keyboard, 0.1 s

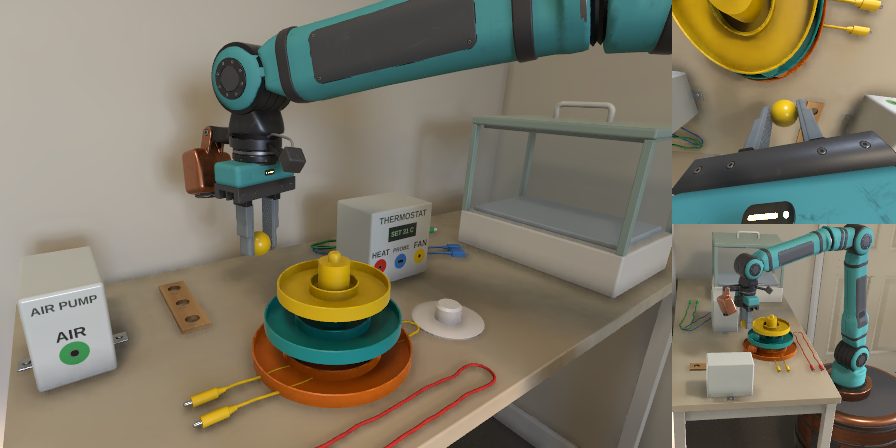R -107 210 555, -1 100 0, -57 0 -82, 34. Camera 349, 1 31 95, 100 -3 0

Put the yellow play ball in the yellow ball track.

> d14 r5 s6 x5
